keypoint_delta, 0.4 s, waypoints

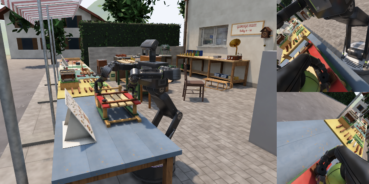R -345 413 1595, -1 100 0, -72 -1 70, 24, tips 14 26 124, 23 66 125, 5 65 125, -10 43 56, -22 42 51. L -31 410 1447, -1 100 2, 17 2 -99, 24, tips 16 -27 124, 24 -66 125, 6 -66 125, -10 -43 55, -22 -42 51. Base. Camera 592, 0 25 97, 100 0 0

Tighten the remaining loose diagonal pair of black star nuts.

R500500500512500489490501506t500491500i499509500m500509500r500499501l500499501 L499499501505500484498500511t500510500i501491500m500492500r500501502l500501501 B500500500
